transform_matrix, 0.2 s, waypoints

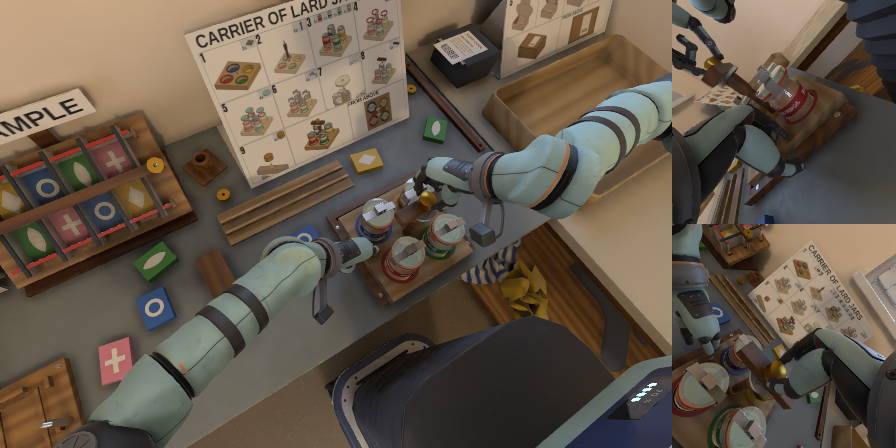R 394 -76 177, 0 0 -100, 99 15 0, 12, tips 13 22 104, 13 56 106, 5 38 53. L 391 34 32, 1 -23 -97, -2 97 -23, 22, tips 13 -15 104, 13 -64 105, 6 -36 62. Base. Camera 255 210 656, 33 -25 -91, -51 -86 6
right matrix: -0.152 0.988 0.004 0.394 0.988 0.152 0.004 -0.076 0.003 0.005 -1.000 0.177; gripper: 0.012; thumb: 0.013 0.022 0.104; index: 0.013 0.056 0.106; middle: 0.005 0.038 0.053
left matrix: -1.000 -0.016 0.009 0.391 -0.018 0.974 -0.226 0.034 -0.005 -0.226 -0.974 0.032; gripper: 0.022; thumb: 0.013 -0.015 0.104; index: 0.013 -0.064 0.105; middle: 0.006 -0.036 0.062
base: 0.000 0.000 0.000

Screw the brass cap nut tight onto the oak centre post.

right matrix: -0.150 0.989 0.001 0.394 0.989 0.149 0.004 -0.076 0.003 0.002 -1.000 0.178; gripper: 0.000; thumb: 0.014 0.024 0.104; index: 0.014 0.054 0.105
left matrix: -1.000 -0.016 0.009 0.390 -0.017 0.977 -0.211 0.035 -0.005 -0.211 -0.977 0.025; gripper: 0.021; thumb: 0.013 -0.015 0.105; index: 0.013 -0.060 0.106
